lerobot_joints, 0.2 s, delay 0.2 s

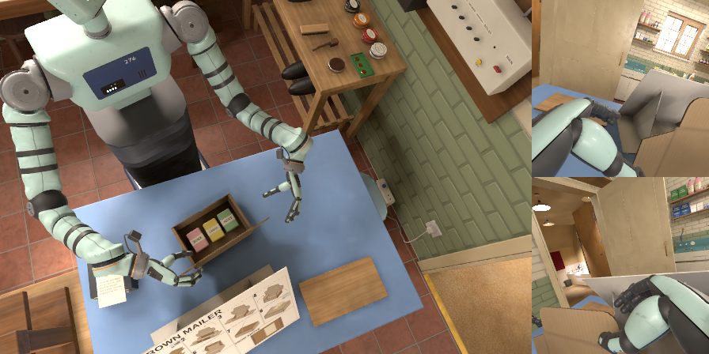R joints 50 31 -17 79 89 -54 51, 639 -91 1115, 5 88 -47, 99 1 14, 37, tips 13 15 104, 18 64 105, 3 65 105. L joints 39 13 18 83 77 -85 53, 620 189 1046, 12 -87 -47, -99 -15 3, 81, tips 12 10 103, 18 -89 104, 3 -90 105. Torso joints 308. Base. Camera 786 -56 2031, -25 26 -93, 55 83 8
{"right_j1.pos": 50.3, "right_j2.pos": 31.2, "right_j3.pos": -17.1, "right_j4.pos": 78.8, "right_j5.pos": 89.1, "right_j6.pos": -54.3, "right_j7.pos": 50.7, "right_grip.pos": 47, "right_thumb_x.pos": 12.7, "right_thumb_y.pos": 14.6, "right_thumb_z.pos": 104.2, "right_index_x.pos": 17.5, "right_index_y.pos": 64.4, "right_index_z.pos": 105.4, "right_middle_x.pos": 3.2, "right_middle_y.pos": 65.0, "right_middle_z.pos": 104.9, "left_j1.pos": 39.2, "left_j2.pos": 12.9, "left_j3.pos": 18.0, "left_j4.pos": 82.7, "left_j5.pos": 76.9, "left_j6.pos": -85.2, "left_j7.pos": 52.9, "left_grip.pos": 100, "left_thumb_x.pos": 12.3, "left_thumb_y.pos": 10.4, "left_thumb_z.pos": 103.3, "left_index_x.pos": 17.9, "left_index_y.pos": -89.1, "left_index_z.pos": 104.2, "left_middle_x.pos": 3.3, "left_middle_y.pos": -89.7, "left_middle_z.pos": 105.4, "t1.pos": 307.8, "forward.pos": 0.0, "left.pos": 0.0, "turn_left.pos": 0.0}

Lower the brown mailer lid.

{"right_j1.pos": 50.6, "right_j2.pos": 28.2, "right_j3.pos": -18.9, "right_j4.pos": 77.6, "right_j5.pos": 85.1, "right_j6.pos": -51.8, "right_j7.pos": 51.1, "right_grip.pos": 32, "right_thumb_x.pos": 12.7, "right_thumb_y.pos": 20.1, "right_thumb_z.pos": 104.2, "right_index_x.pos": 17.5, "right_index_y.pos": 58.1, "right_index_z.pos": 105.4, "right_middle_x.pos": 3.2, "right_middle_y.pos": 58.9, "right_middle_z.pos": 105.0, "left_j1.pos": 39.2, "left_j2.pos": 12.9, "left_j3.pos": 18.0, "left_j4.pos": 82.8, "left_j5.pos": 76.9, "left_j6.pos": -85.2, "left_j7.pos": 53.0, "left_grip.pos": 100, "left_thumb_x.pos": 12.4, "left_thumb_y.pos": 10.5, "left_thumb_z.pos": 103.4, "left_index_x.pos": 17.8, "left_index_y.pos": -88.7, "left_index_z.pos": 104.4, "left_middle_x.pos": 3.4, "left_middle_y.pos": -89.3, "left_middle_z.pos": 105.2, "t1.pos": 307.7, "forward.pos": 0.1, "left.pos": -0.2, "turn_left.pos": 0.0}
